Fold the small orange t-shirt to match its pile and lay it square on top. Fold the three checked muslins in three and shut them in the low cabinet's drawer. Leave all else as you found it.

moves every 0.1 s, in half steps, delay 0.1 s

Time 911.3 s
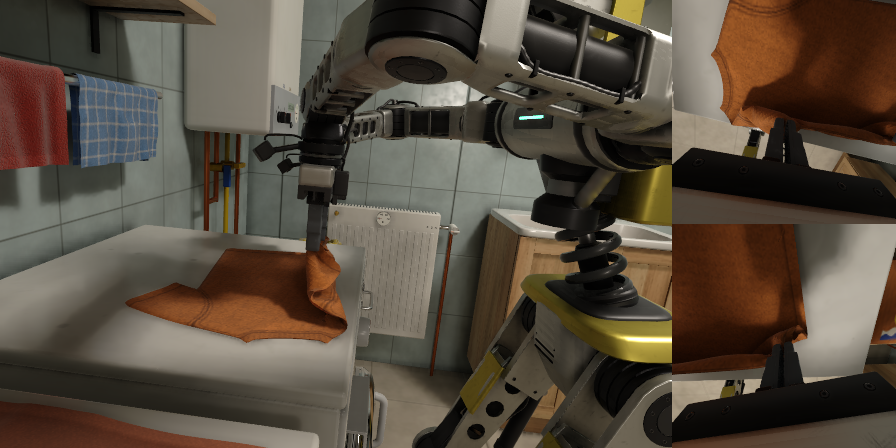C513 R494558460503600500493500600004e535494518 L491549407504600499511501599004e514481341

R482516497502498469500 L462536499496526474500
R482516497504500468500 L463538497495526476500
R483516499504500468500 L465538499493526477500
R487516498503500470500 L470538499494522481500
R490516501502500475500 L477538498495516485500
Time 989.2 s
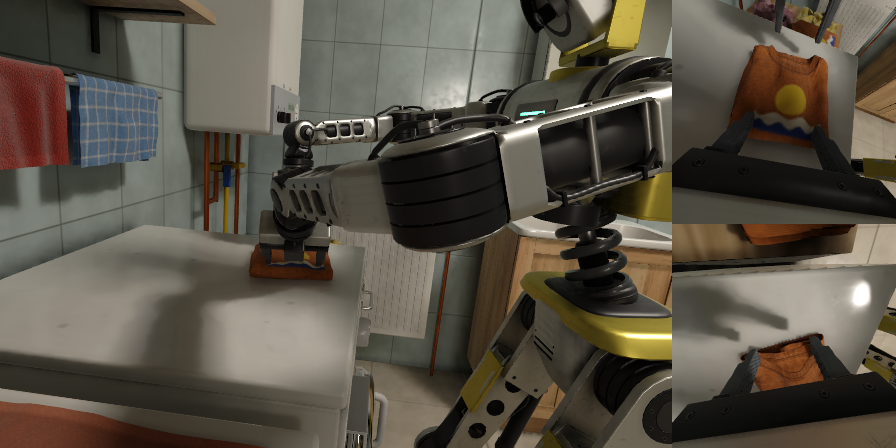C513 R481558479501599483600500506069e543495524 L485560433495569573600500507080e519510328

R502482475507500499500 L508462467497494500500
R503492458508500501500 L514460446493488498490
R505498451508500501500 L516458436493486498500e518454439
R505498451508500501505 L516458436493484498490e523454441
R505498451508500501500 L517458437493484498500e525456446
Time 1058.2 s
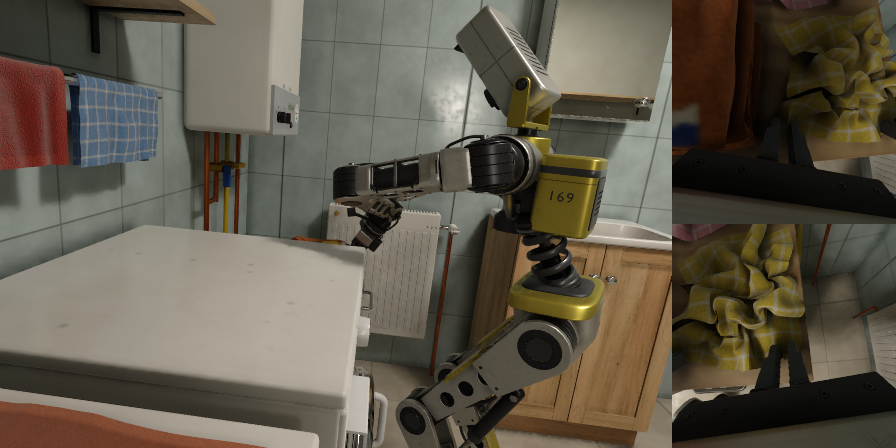C513 R523601599452588501501500600012e616526607 L517601559451585519536499593012e511532488

R501506502500500500497 L500506500497498500497
hold
L502506499500500500500
hold
R501506502500500497497 L499506498499500498497
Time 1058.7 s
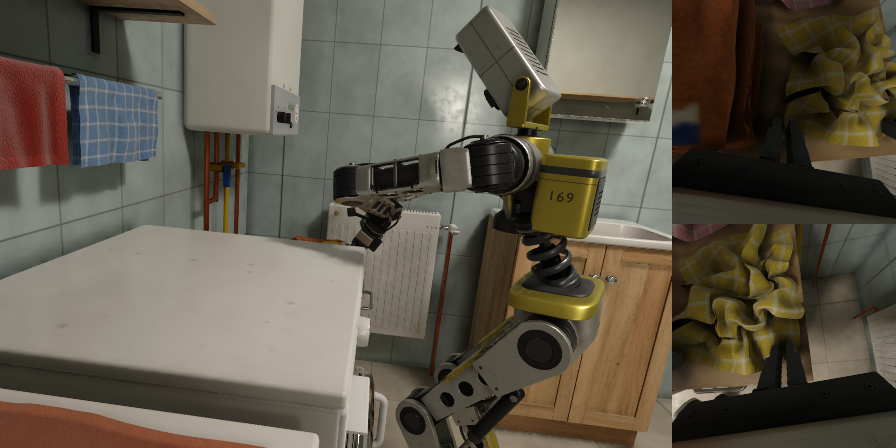C513 R523601599451587501501500600008e616526607 L517601559451585519535500594009e511532488

hold
R500506500500500500505 L502506499499500498504
R500506500500500500500
R501506502499500498495 L502506499499500498495
hold
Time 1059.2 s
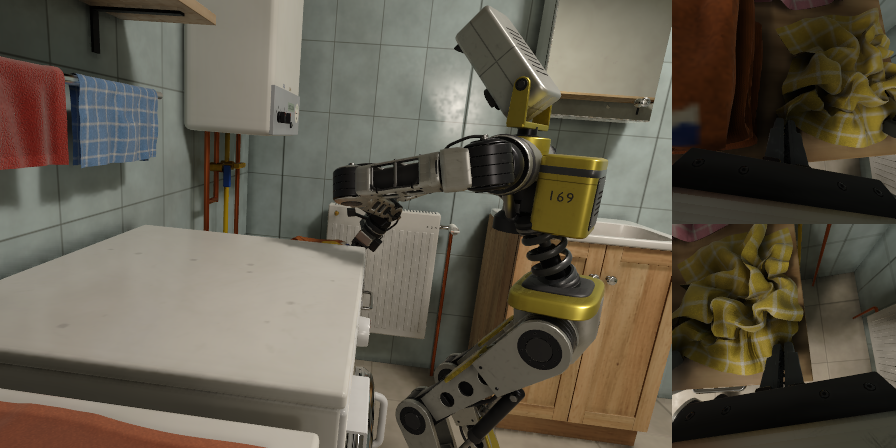C513 R523601599452588500501500600001e616526607 L517601559451585519535500594002e511532488

hold
R500506500502500499500
hold
hold
hold
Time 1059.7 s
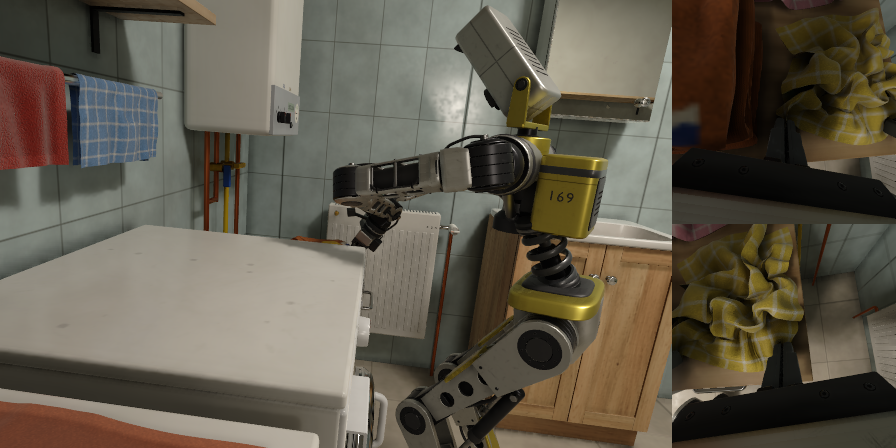C513 R523601599452588501501500600001e616526607 L517601559451585519535500594002e511532488

hold
R503490503 L501490502
R504472507 L503472503
R504456510 L504458505
R505456509 L504456505
R504458510 L504458507
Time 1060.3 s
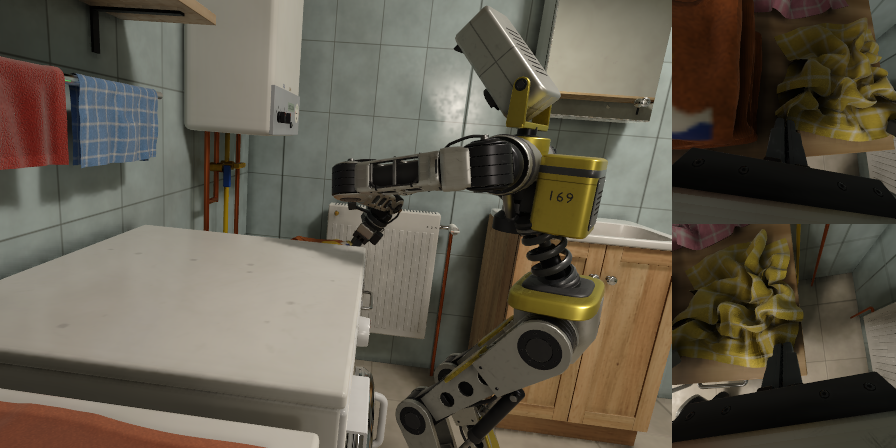C513 R524592601452588501501500600001e619523608 L517592560451585518535500594002e510528488

R502458509 L504456505498500501500
R502448509 L504448505
R502442506 L502440506
R501436504 L502436506
R501436504 L503436503
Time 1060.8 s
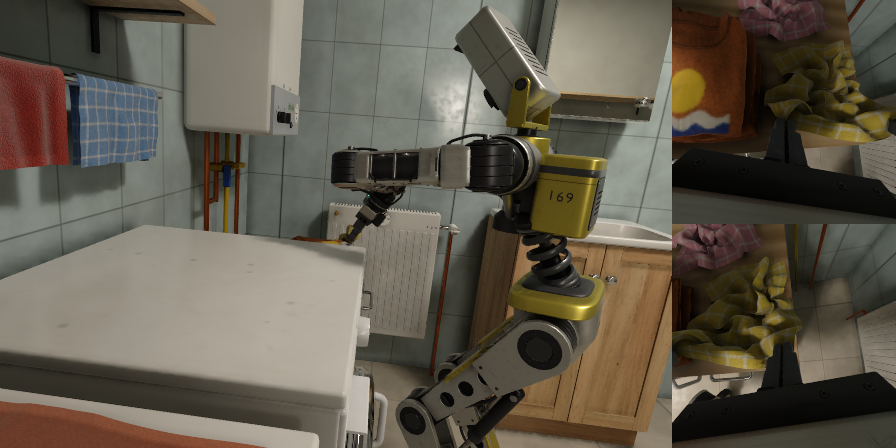C513 R525579603452588501501500600001e622516610 L518579561451585518535500594002e510521489

R501436504499500498500 L503438503
R501436504 L504438505e498462501
R501438507 L502436506e500460503
R502438506 L502436506
R502438506 L503438503
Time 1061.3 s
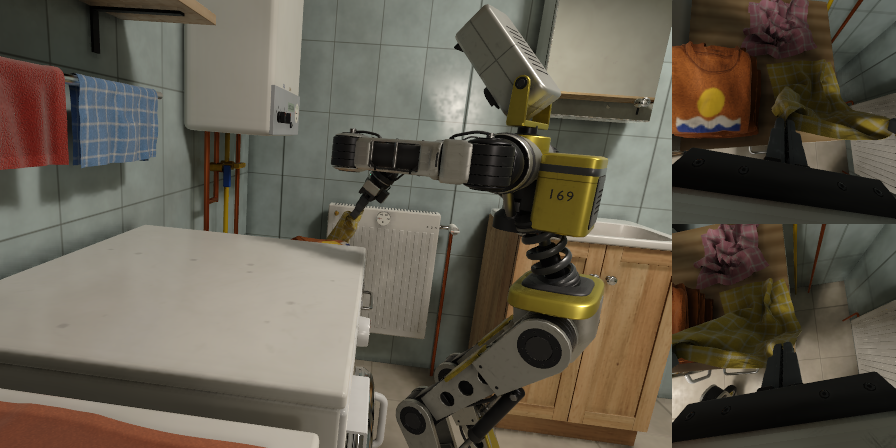C513 R525561604453588500501500600001e623509610 L519561562451585518535500594002e510511490

R501434504 L504436502
R503434497 L507434496499498498500
R505434488500502500500 L508434488499496498500
R507432483e505464496 L508432485500494497500e505446493
R508432485500502500500 L508432482500494497500e508426488
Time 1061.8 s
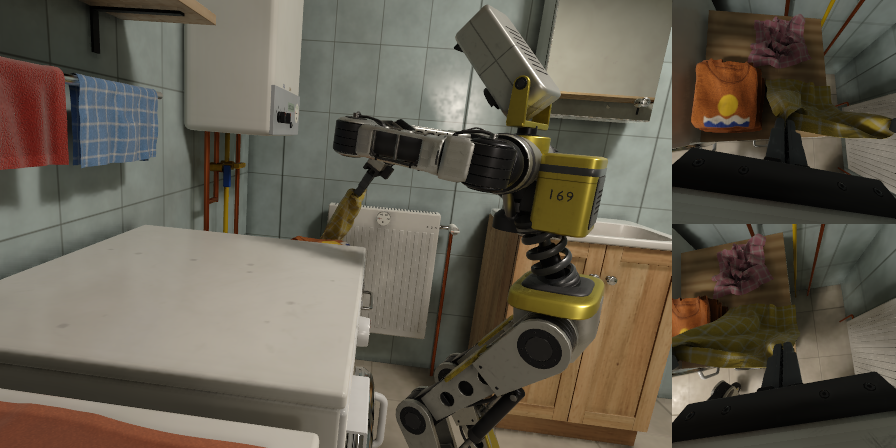C513 R526543603452588501502500600001e624501610 L521543560452586517533500594002e510501489

R508432485500502500500 L510432484499494498500e514418485
R507432483500502500500 L510432484499494498500e518422484
R508432485500502500500 L510432484499494498500e518432484
R508430485 L510432484500494497500e520438483
R507430483500502500500 L510432484499494496500e522442483
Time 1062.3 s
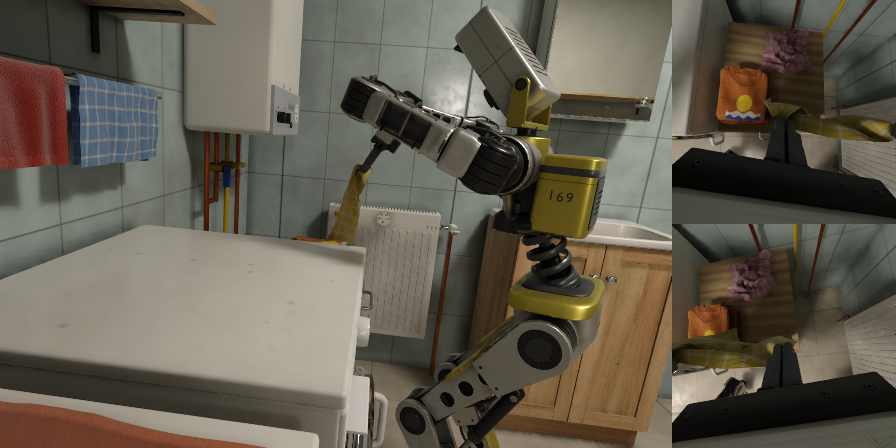C513 R529524599452588502504500600001e624493608 L524524556452587514528500596002e515481485

R507432483500504500500 L508432482497494497500e527442482
R508432485 L510432484499494498500e527444482
R508434485500502500500 L510432484500494500500e530446479
R506442479 L509442479500496500500e523458478
R506450473 L506450473e518464471
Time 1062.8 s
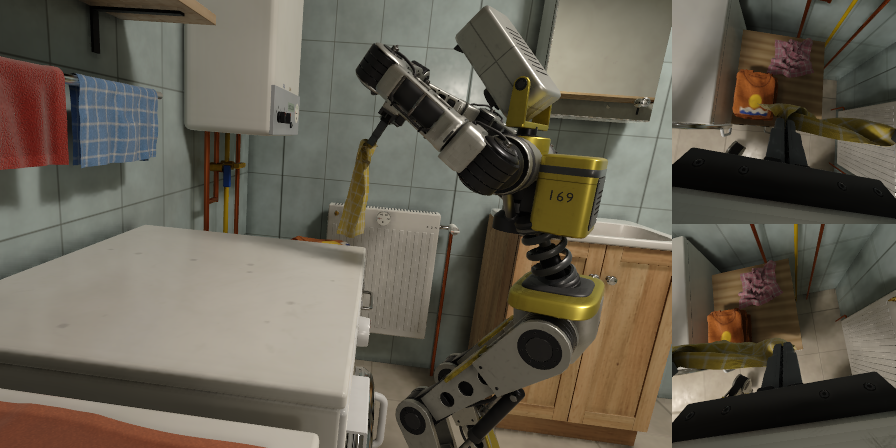C513 R531506594452588503506500600001e623485605 L526507551453588511523501597002e522467480

R505454472 L505454472e516464467
R505456472 L505454472e515468468
R506454473 L506456471e516470470
R506454471 L506456471e521470469
R506454471 L505454472e519474470
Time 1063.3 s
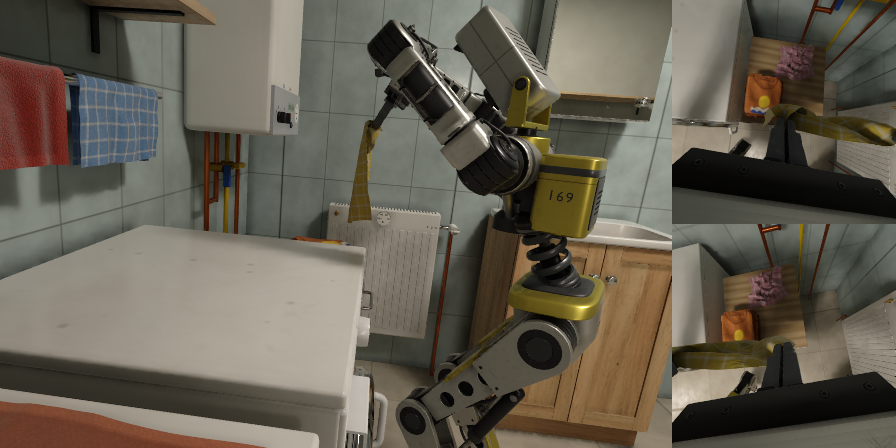C513 R533493585452588503506500600001e621478601 L528493542453588511523500597002e527458471

R505456472 L506454473e520474472
R505456472 L505454472e523472469
R506458473 L505458472e519478473
R504474483 L504474483
R500492494 L502492496
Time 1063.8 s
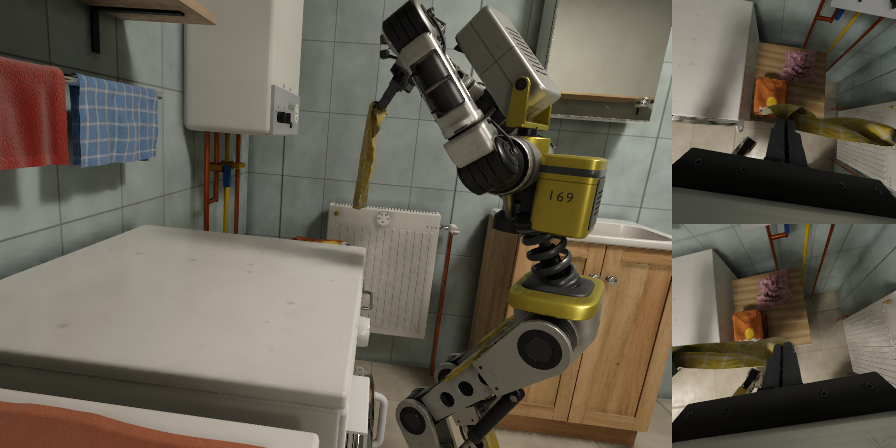C513 R534483579452588503506500600001e619472596 L529483536453588511523500597002e531452464

hold
hold
L500500500
hold
hold
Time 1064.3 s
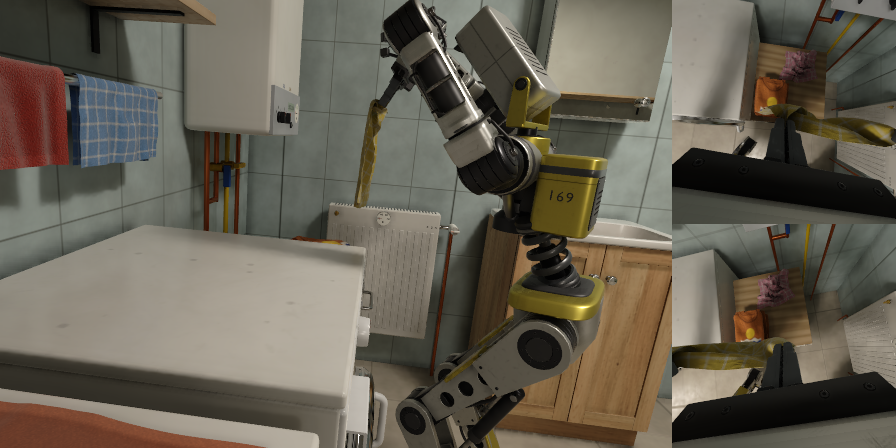C513 R534483579452588503506500600001e619472596 L529483536453588511523500597002e531452464

hold
hold
hold
hold
B500500504
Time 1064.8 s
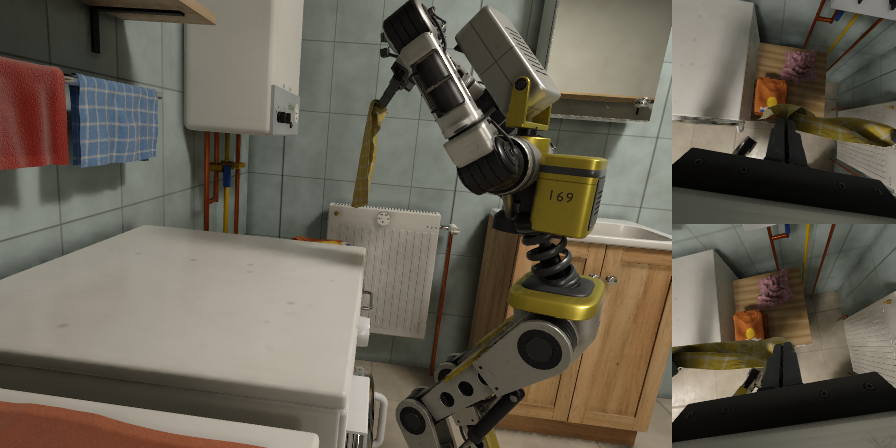C513 R534483579452588503506500600001e619472596 L529483536453588511523500597002e531452464

B500500513
B500500525
L499500498 B500500537
R499500498 B500500548
B500500558
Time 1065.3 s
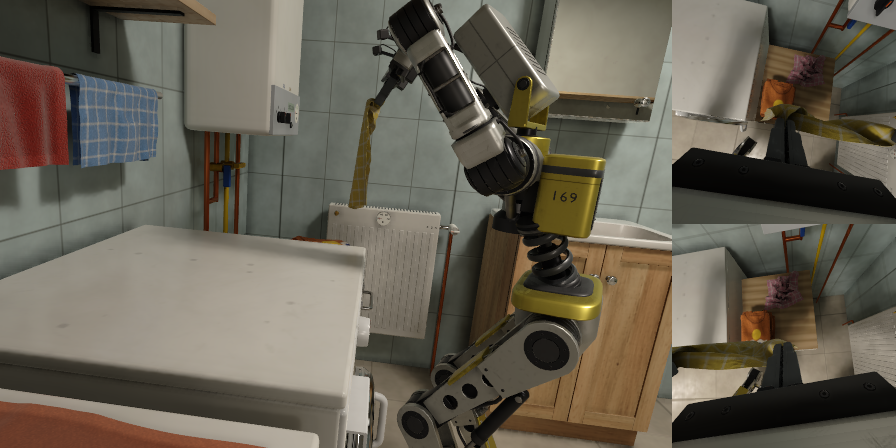C513 R524483570452588498495500600001e607472596 L524483527452588505512501599002e534452455

R499500498 L499500498 B500500565
B500500570
R499500498 L500500497 B500500574
B500500577
B500500577
